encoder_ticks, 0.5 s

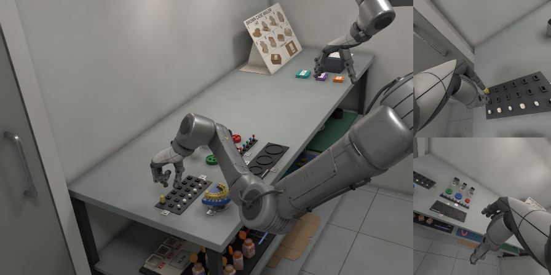R joints 56 77 -45 129 -119 80 -115, 515 -249 308, 0 0 -100, 100 0 0, 104, tips 9 -10 133, 25 112 135, 7 113 135, -11 113 131. L joints 37 19 -27 74 2 -79 59, 762 256 78, 0 0 -100, -88 -47 0, 6, tips 16 -35 134, 17 -66 136, 7 -47 80, -11 -43 72. Torso joints 862. Base. Camera -137 938 843, 64 -60 -48, -72 -69 -8
2689,2928,1538,3515,698,2956,737,104,9,-10,133,25,112,135,7,113,135,-11,113,131,2470,2262,1743,2892,2072,1153,2715,6,16,-35,134,17,-66,136,7,-47,80,-11,-43,72,862,0,0,2048

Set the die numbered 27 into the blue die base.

2689,2928,1538,3516,698,2956,737,104,9,-10,133,25,112,135,7,113,135,-11,113,131,2476,2310,1731,2830,2192,1318,2540,6,16,-34,134,17,-66,135,7,-47,81,-11,-43,72,861,0,0,2048
